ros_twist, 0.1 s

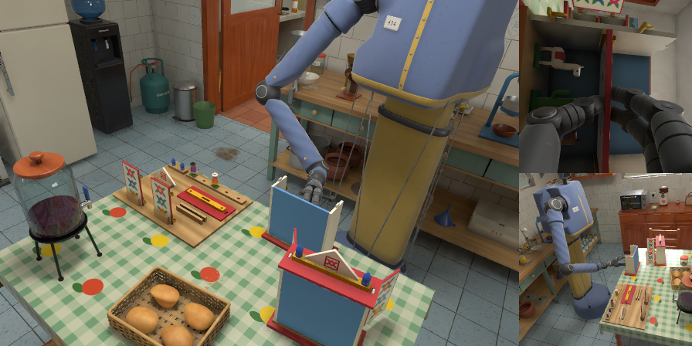R 611 68 118, 81 57 13, -12 -5 99, 2, tips 0 -12 175, 15 13 177, -15 12 176. Base. Camera 1374 648 880, -57 -62 -55, -76 65 6

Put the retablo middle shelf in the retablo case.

twist: {linear: {x: 0.000, y: 0.000, z: 0.000}, angular: {x: 0.00, y: 0.00, z: 0.00}}
gripper: {position: 0.000}
thumb: {thumb_x: 0.000, thumb_y: -0.138, thumb_z: 0.065}
index: {index_x: 0.000, index_y: 0.121, index_z: 0.050}
middle: {middle_x: 0.000, middle_y: 0.115, middle_z: 0.050}
cmd_vel: {linear: {x: 0.000, y: 0.000}, angular: {z: 0.00}}
